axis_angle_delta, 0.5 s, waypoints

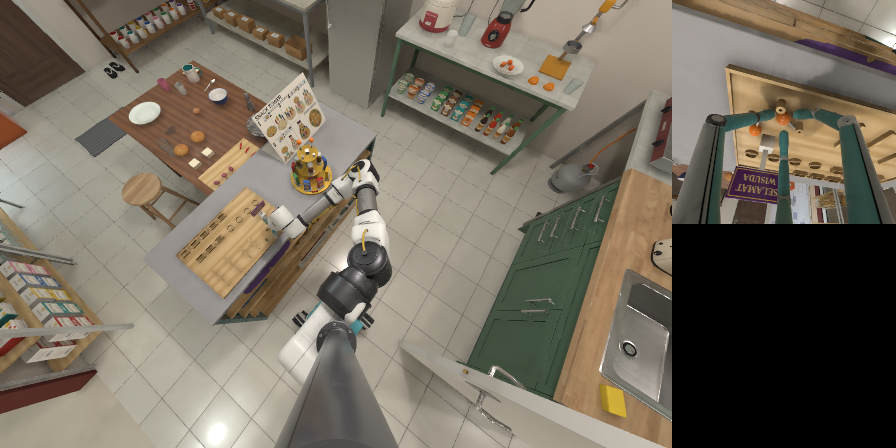R 541 -162 31, 43 7 -90, 14 98 15, 33, tips 0 -23 200, 20 12 200, -19 11 200. Base. Head -50 68. Camera 14 -52 1120, 24 -28 -93, -76 -65 0

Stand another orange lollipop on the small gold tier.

position: 0.0 -0.1 -0.6; rotation: 0.10 -0.99 -0.12 0.1; gripper: 2.3; thumb: 0.0 0.5 0.0; index: -0.5 -0.3 0.0; middle: 0.6 -0.3 -0.1
base: 0.0 0.0 0.0
head: 0.1 0.0
